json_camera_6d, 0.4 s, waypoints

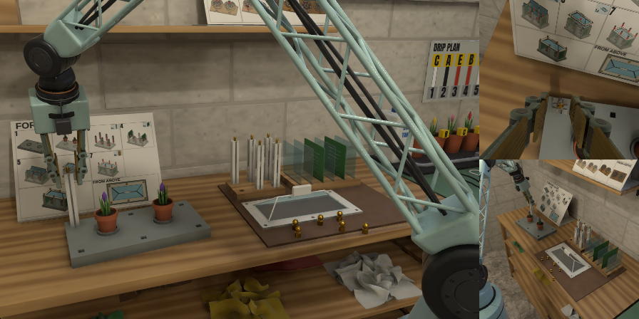R -444 43 1060, -15 79 59, 90 -14 42, 38. Camera 550, 1 -95 -32
{"arm": {"position": [-0.444, 0.043, 1.060], "rotation": [-0.418, -0.596, 0.686, 0.895, -0.142, 0.422], "gripper": 0.038}}

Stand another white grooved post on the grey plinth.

{"arm": {"position": [-0.427, -0.015, 1.047], "rotation": [-0.418, -0.594, 0.687, 0.895, -0.142, 0.422], "gripper": 0.038}}
